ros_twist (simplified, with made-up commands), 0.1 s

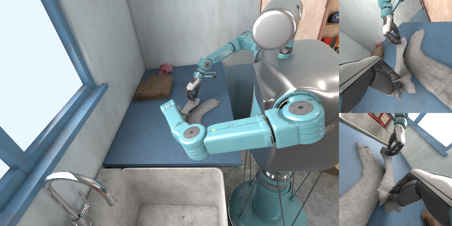R 439 -326 917, 7 6 -100, 73 68 9, 0, tips 15 36 125, 22 48 125, 4 47 125. L 500 -111 917, 2 -8 -100, -16 98 -9, 0, tips 15 -34 125, 21 -49 125, 5 -48 126. Base. Camera 271 699 1634, 25 -75 -61, -97 -18 -17

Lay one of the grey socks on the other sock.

right_twist: {linear: {x: -0.085, y: -0.012, z: 0.002}, angular: {x: 0.00, y: 0.00, z: 0.00}}
right_gripper: {position: 0.000}
right_thumb: {thumb_x: 0.000, thumb_y: 0.000, thumb_z: 0.000}
right_index: {index_x: 0.000, index_y: 0.000, index_z: 0.000}
right_middle: {middle_x: 0.000, middle_y: 0.000, middle_z: 0.000}
left_twist: {linear: {x: -0.088, y: -0.010, z: 0.001}, angular: {x: 0.01, y: 0.02, z: 0.09}}
left_gripper: {position: 0.000}
left_thumb: {thumb_x: 0.000, thumb_y: 0.000, thumb_z: 0.000}
left_index: {index_x: 0.000, index_y: 0.000, index_z: 0.000}
left_middle: {middle_x: 0.000, middle_y: 0.000, middle_z: 0.000}
cmd_vel: {linear: {x: 0.000, y: 0.000}, angular: {z: 0.00}}
